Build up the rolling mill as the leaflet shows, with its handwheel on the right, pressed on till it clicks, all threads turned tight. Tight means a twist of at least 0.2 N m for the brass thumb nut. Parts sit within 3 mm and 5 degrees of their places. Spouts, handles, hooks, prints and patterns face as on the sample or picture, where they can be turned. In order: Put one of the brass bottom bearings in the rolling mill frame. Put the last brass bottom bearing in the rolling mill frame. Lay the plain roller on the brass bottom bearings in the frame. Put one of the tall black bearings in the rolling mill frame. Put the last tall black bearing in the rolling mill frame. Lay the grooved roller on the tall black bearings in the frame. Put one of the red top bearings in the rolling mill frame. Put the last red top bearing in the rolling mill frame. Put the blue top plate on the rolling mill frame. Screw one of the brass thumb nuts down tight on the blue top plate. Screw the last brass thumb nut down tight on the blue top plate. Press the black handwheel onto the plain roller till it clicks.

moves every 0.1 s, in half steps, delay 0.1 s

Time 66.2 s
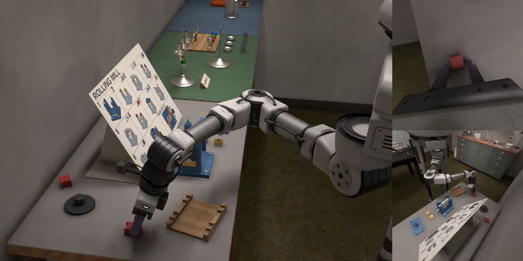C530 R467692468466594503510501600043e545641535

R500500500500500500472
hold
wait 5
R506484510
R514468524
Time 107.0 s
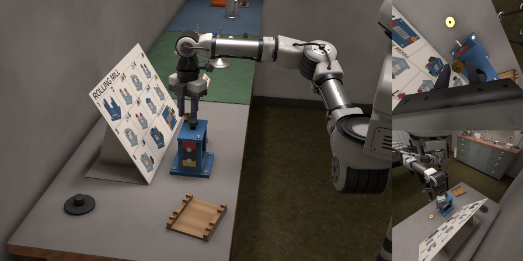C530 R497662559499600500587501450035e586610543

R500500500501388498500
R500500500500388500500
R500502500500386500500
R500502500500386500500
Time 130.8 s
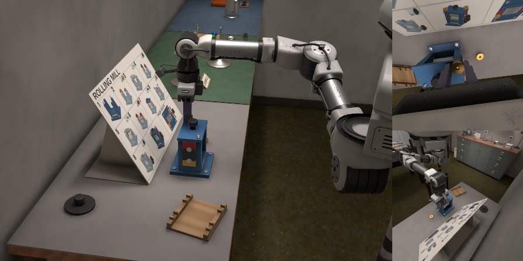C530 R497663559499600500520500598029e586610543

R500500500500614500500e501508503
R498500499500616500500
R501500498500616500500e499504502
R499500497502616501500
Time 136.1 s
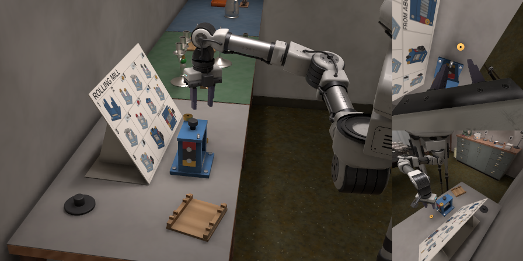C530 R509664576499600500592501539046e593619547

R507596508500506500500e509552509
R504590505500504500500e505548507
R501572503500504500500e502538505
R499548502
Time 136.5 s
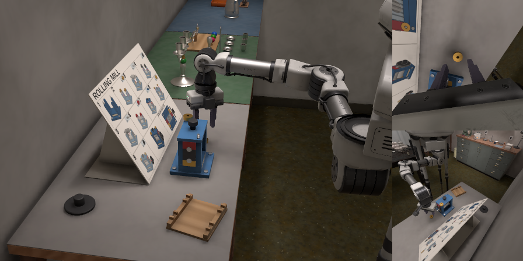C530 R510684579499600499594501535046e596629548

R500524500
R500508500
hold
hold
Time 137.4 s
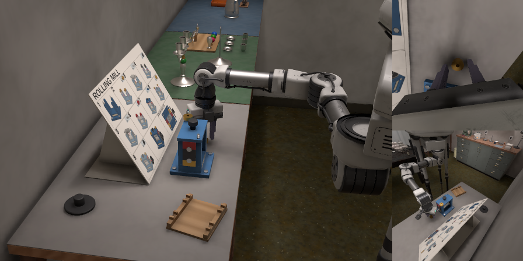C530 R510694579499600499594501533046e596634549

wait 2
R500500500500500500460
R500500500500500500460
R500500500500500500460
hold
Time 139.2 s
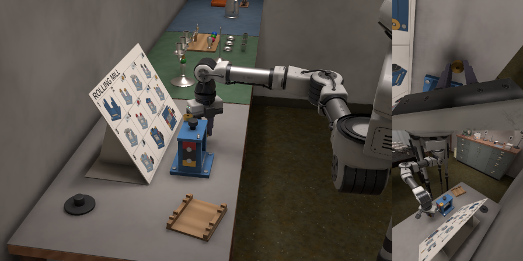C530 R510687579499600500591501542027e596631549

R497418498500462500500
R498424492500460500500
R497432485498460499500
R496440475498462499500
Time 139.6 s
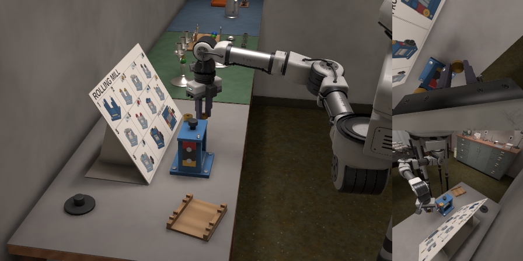C530 R509670578499600500575501566027e594623547

R495448463500462500500
R495454451500462500500
R495458443500462500500
R494466433500460500500
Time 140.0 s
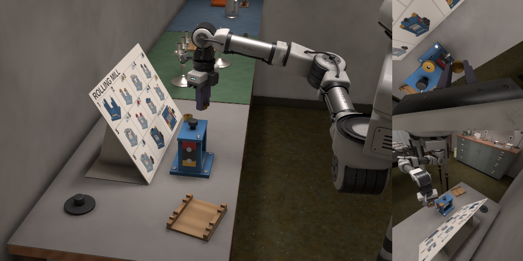C530 R509659570500600500553500585027e594618546

R494472424498460499500
R492480411498462499500e500500500
R491484406500462500500
R492494411500462500500
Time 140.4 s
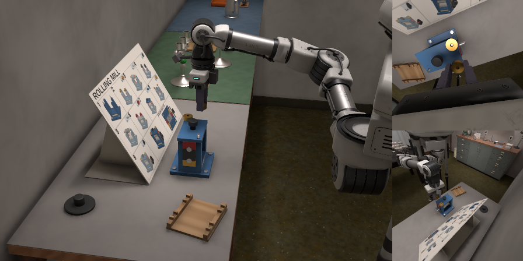C530 R507653554500600500526500597027e595616546

R494502421498462499500
R493514434497462501500e497488496
R492524448497462501500e498484495
R496528466500466500500
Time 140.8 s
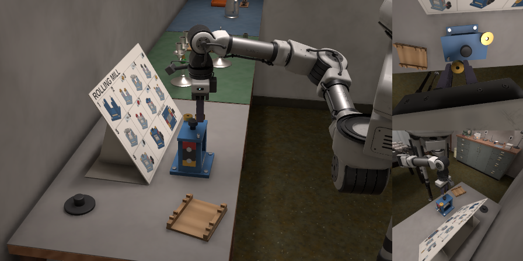C530 R506653537500600500498500600027e594615545

R496528479500470500500
R498520492
R499508497500494500500
hold
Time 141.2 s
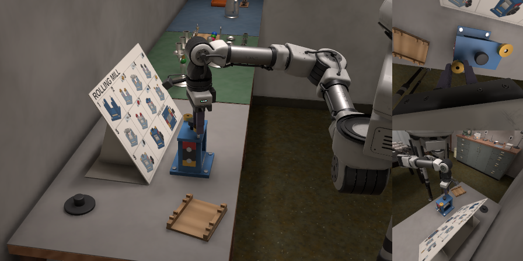C530 R505659532500600499477501597027e593616546

hold
R500504500
R500510500
R500514500
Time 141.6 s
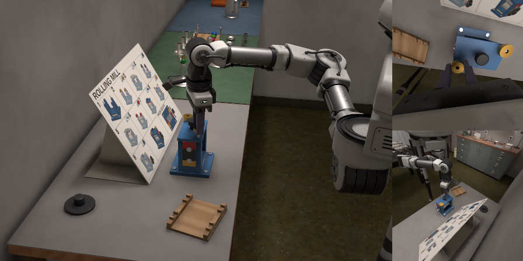C530 R505659532500600500477501597027e593616546

R500512500
R500512500
R500510500
R500506500
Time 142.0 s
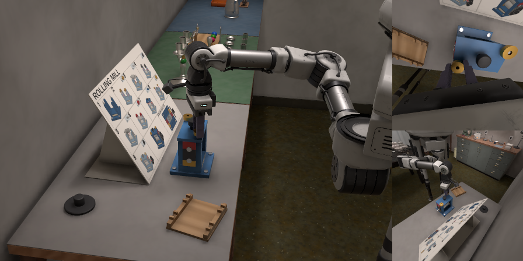C530 R505662532500600500477500597027e593617546

hold
hold
R500502500498546499500
R500502500500592500500
R500502500500612500500
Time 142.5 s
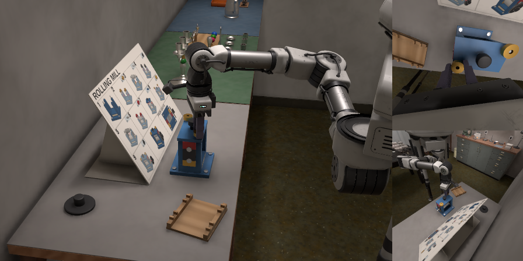C530 R505662532500600499489501599027e593617546

R500502500500612500500
R500502500500612500500
R500502500500612500500e501492498
R498502499500612500500
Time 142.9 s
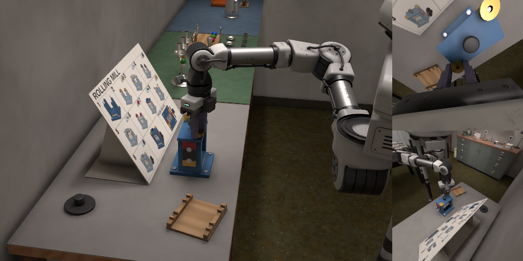C530 R505662532500600499565501576027e595609544

R498502499500612500500e497502501
R498502499500614500500e497506501
R498502499498614499500e498500499
R498502499498612499500e499502502
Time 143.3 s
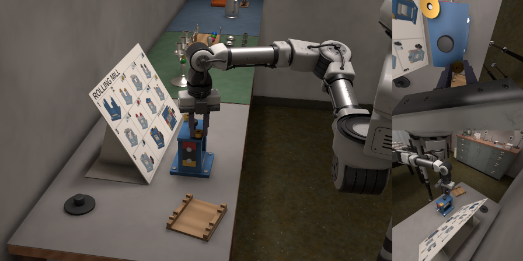C530 R506662532500600500600500503027e595609544

R498502499500612500500
R498502499500612500500e500476491
R498502499500606500510
R498502499500572500508
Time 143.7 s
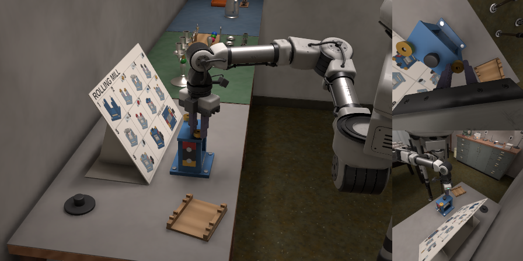C530 R506662532500600499570500428027e595606543

R498502499500536500500
hold
hold
hold
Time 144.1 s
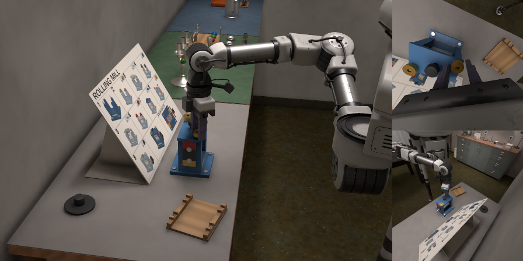C530 R505663532500600499541500409037e595603541

hold
hold
hold
R500500500500454500500
R500500500500408500500
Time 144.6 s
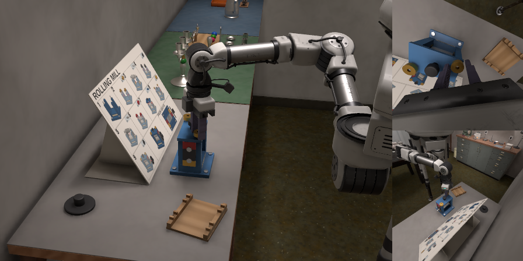C530 R505663532500600500544500410035e595603541

R500502500500388500500e495544518
R500500500500388500500
R500500500500388500500
R500500500500386500500
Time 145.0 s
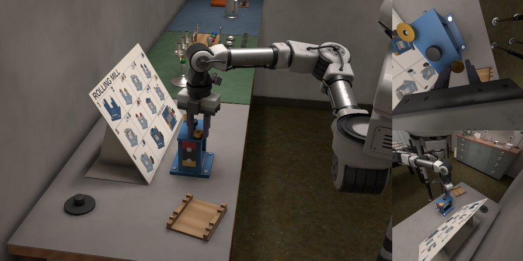C530 R505663532500600499595500470035e595611544

R500500500500386500500e491540511
R500500500500388500500
R500502500500388500500
R500500500500386500500e502502501
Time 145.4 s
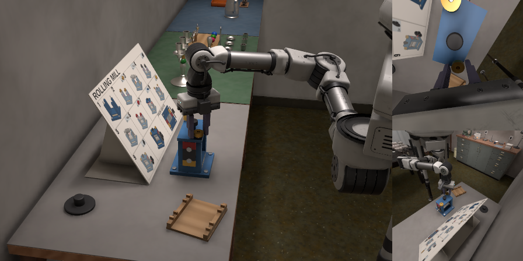C530 R505663532500600499586500550035e593619546

R500500500500386500500
R500498500500386500500e502502501
R500500500499386502500e501494498
R500500500499386502500
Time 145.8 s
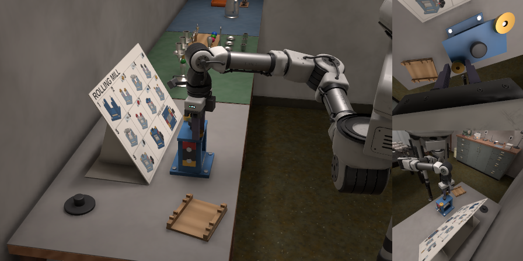C530 R505663532500600499520501598035e593620547

R501500498500388500500e499508502
R500500500500388500500e497494498
R500500500500386500500
R500500500500386500500e498496499
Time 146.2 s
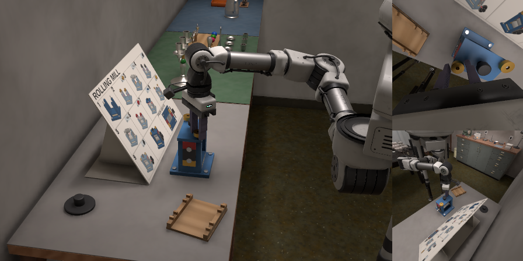C530 R505662532500600499441501581035e593620547

R500500500500386500500e501492498
R500500500500386500500
R500500500497386501500e503496499
R500500500497388501500
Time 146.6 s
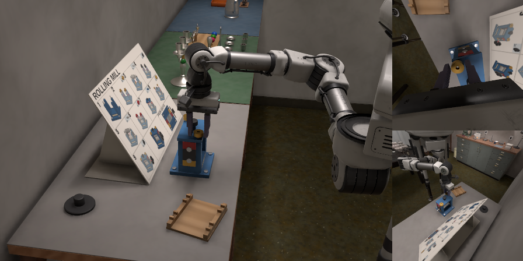C530 R505663531500600499401500510035e593620547

R502498501500388500500e499508502
R500500500500386500500e503496499
R500500500500386500500
R500500500500386500500e498514503
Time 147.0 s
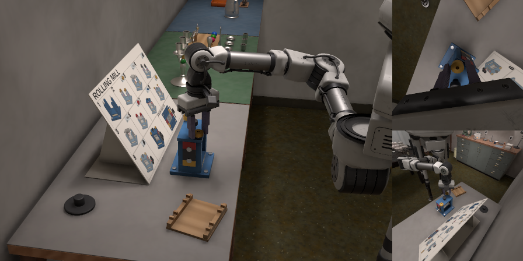C530 R505662532501600499425500433035e593620547

R498502499499386502500
R500500500499394502465
R500500500500424500500
R500500500500464500500
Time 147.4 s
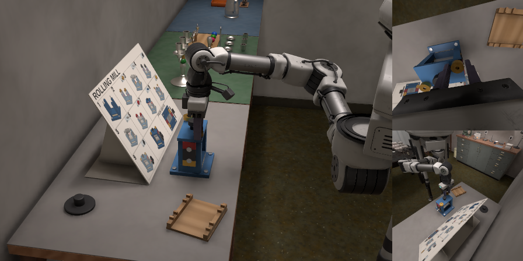C530 R505662532500600499494499400035e592624548

R500500500500528500500
R502500501501582498500
R501500498501608498500
R501500498500614500500
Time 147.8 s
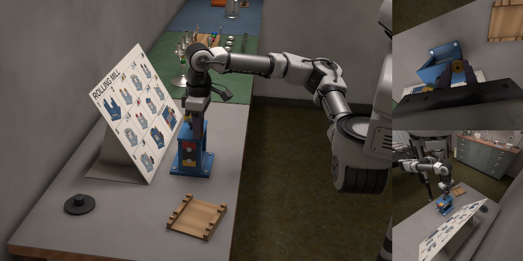C530 R505662532500600499465499406027e592623547

R501500498500614500500e508462490
R501500498501612498500
R501500498501612498500
R501498498501614498500
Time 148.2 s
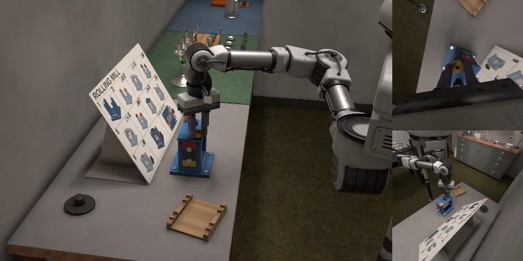C530 R505663532500600499412500453027e594616546

R499498497501614498500
R499498497501614498500e499480493
R499498497500612500500e499492497
R498498499500612500500e499492497
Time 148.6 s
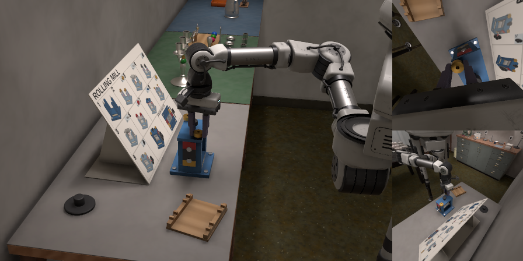C530 R506663532500600499410500544027e595610544

R498498499498614499500e497500501
R498498499500614500500
R498500499500614500500e497504501
R498498499500614500500
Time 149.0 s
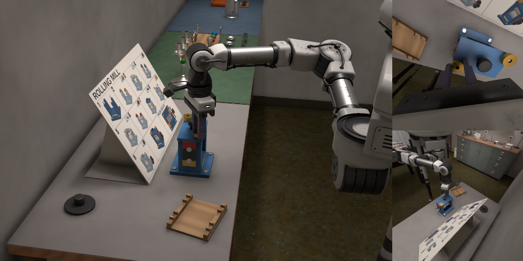C530 R506663532500600499472501596027e595609543

R498500499500612500500e497504501
R498500499500612500500e499504502
R498498499500614500500e498498499
R498500499500614500500e497502501
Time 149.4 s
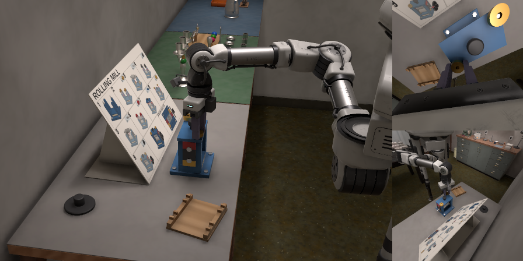C530 R506663532500600499552501585027e595610544

R497500501500614500500e497502501
R497500501500614500500e496506503
R497500501500614500500
R499500502500612500500e497502501
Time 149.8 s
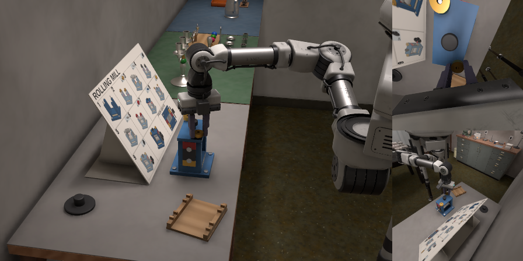C530 R506663532500600499598500518027e595610544

R499500502500612500500e497502501
R500500500500614500500e499492497
R500500500500614500500e498496499
R500500500498608499510
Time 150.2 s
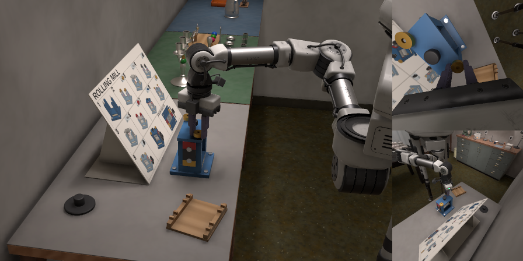C530 R505663532500600500580500440027e595609543

R500498500498582499508
R500498500500550500500
R500498500501524498500
hold
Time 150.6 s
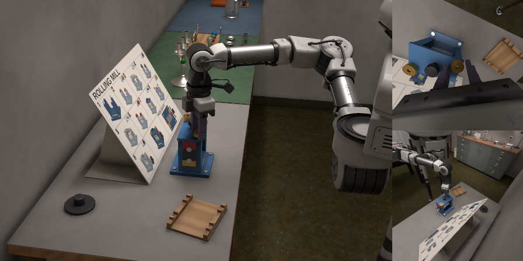C530 R505663532500600500539500408035e595606542

hold
hold
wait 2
R500500500499454502500e500526509
R500502500499408502500
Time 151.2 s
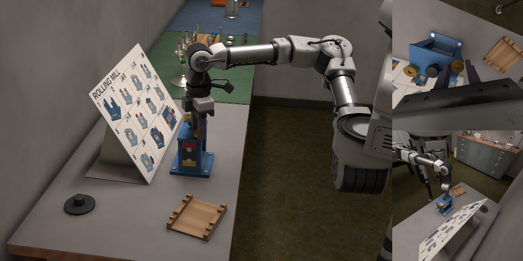C530 R505663532500600500538500407035e595605542

R500502500500388500500
R500500500500386500500
R500500500500386500500
R500500500500388500500e493538512
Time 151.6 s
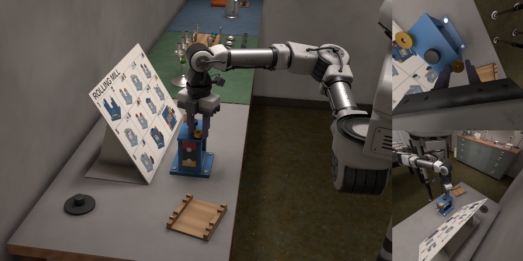C530 R505663532500600499591500458035e594613545

R500502500500388500500
R500502500500386500500
R500500500500386500500e500500500
R500500500500386500500
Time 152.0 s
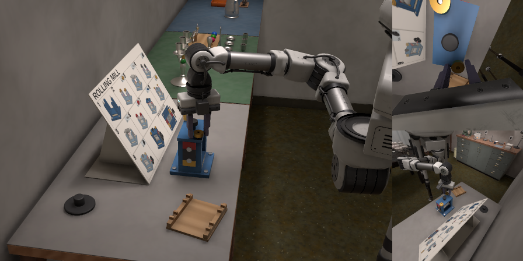C530 R505663532500600499592500538035e593620547

R500500500499386502500e497506501
R500500500499386502500e501496498
R500498500499388502500
R501498498500388500500e498496499
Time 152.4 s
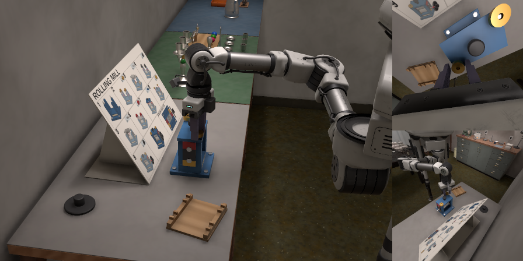C530 R505663532500600499543501590035e593620547

R500502500500386500500e501492498
R500500500500386500500
R500500500499386502500e503496499
R500500500499386502500
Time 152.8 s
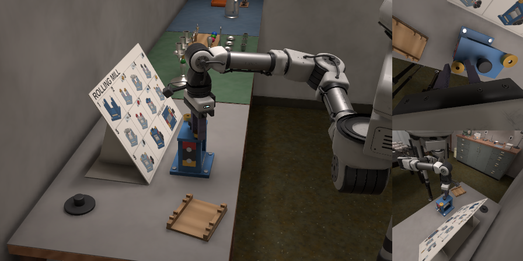C530 R505663532501600499453501588035e593620547

R502500501500388500500
R500502500500388500500e501494498
R499500502500386500500
R500498500500386500500e500500500
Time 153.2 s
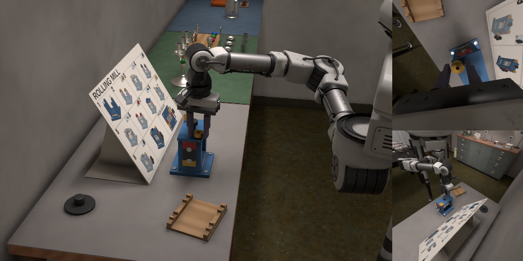C530 R505663532500600499403501524035e593620547

R500500500499386502500e501494498
R500500500500386500500
R501500498500388500500e499508502
R500502500500388500500e503496499
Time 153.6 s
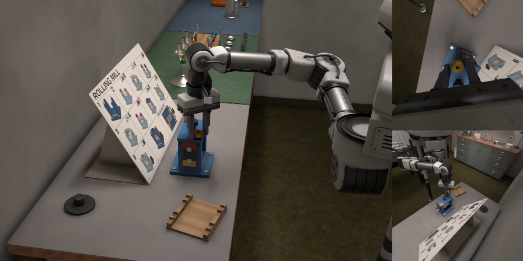C530 R505663532500600500417500444035e593620547

R499500502500386500500
R500498500500390500465
R500500500500418500500
R500502500500456500500
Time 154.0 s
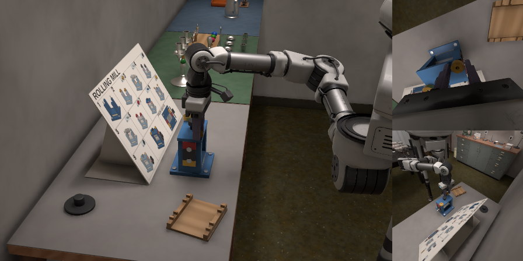C530 R505663532500600500484500401035e592622547

R500500500500520500500
R500500500500578500500e507476495
R500500500500608500500
R500500500500614500500
